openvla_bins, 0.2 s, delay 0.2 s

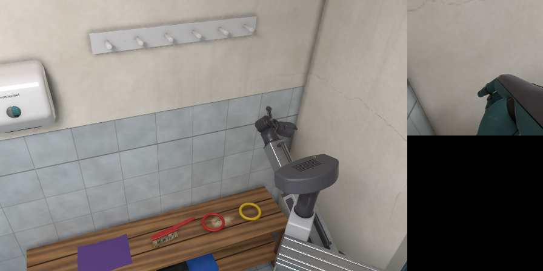R 431 -39 1892, 16 10 98, 98 9 -17, 65, tips 15 -10 122, 16 103 119, 6 38 90, -9 33 84, -20 34 78. Camera 1750, 3 -79 -61

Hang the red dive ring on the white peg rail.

119 137 135 124 126 121 154 128 134 128 128 123 129 128 128 128 128 128 128 128 128 127
